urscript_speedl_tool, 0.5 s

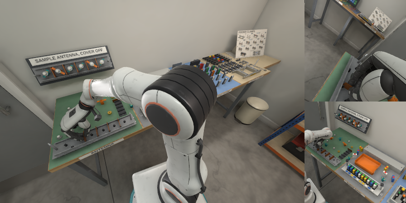R -369 557 297, -4 100 0, -90 -4 -43, 0, tips 21 57 176, 34 76 178, 9 77 177, -14 62 79, -31 60 72. Base. Camera 611, 0 71 70, 100 0 0

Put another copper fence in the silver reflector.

speedl(in_tool([0.000, 0.000, 0.000, 0.00, 0.00, 0.00]), a=5)
rq_move(248)
set_thumb([0.000, -0.013, 0.002])
set_index([0.002, 0.009, 0.003])
set_middle([0.000, 0.010, 0.003])
set_ring([0.000, 0.000, 0.000])
set_little([0.000, 0.000, 0.000])
set_base([0.000, 0.000, 0.000])
